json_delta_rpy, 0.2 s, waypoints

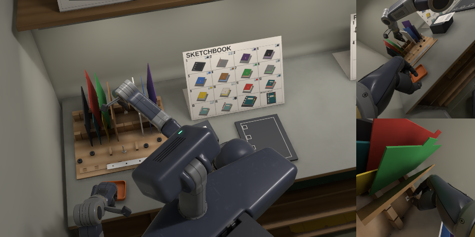R 733 -276 89, -3 -18 -98, 99 -15 0, 0, tips 15 39 123, 16 55 125, 6 44 68, -10 42 60, -21 40 55. L 380 42 139, 8 -11 -99, -65 75 -14, 8, tips 15 -31 124, 15 -62 125, 6 -44 74, -10 -40 66, -22 -39 60. Base. Camera -309 316 1422, 48 -41 -77, -68 -73 -4

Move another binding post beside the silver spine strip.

{"right": {"position": {"x": -6.9, "y": 3.5, "z": 39.8}, "rotation": {"roll": 0.1, "pitch": 0.1, "yaw": 0.0}, "thumb": {"thumb_x": 0.2, "thumb_y": 2.7, "thumb_z": -0.9}, "index": {"index_x": 0.3, "index_y": -2.7, "index_z": -0.9}, "middle": {"middle_x": -0.1, "middle_y": -0.2, "middle_z": -0.7}, "ring": {"ring_x": -0.1, "ring_y": 0.2, "ring_z": 0.0}, "little": {"little_x": 0.3, "little_y": 0.0, "little_z": 0.1}}, "left": {"position": {"x": 0.1, "y": 0.2, "z": 0.0}, "rotation": {"roll": 0.1, "pitch": -0.1, "yaw": 0.0}, "thumb": {"thumb_x": -0.2, "thumb_y": 0.1, "thumb_z": -0.2}, "index": {"index_x": -0.4, "index_y": -0.6, "index_z": 0.1}, "middle": {"middle_x": -0.1, "middle_y": 0.2, "middle_z": 0.3}, "ring": {"ring_x": 0.0, "ring_y": 0.1, "ring_z": 0.2}, "little": {"little_x": 0.2, "little_y": 0.0, "little_z": 0.3}}}
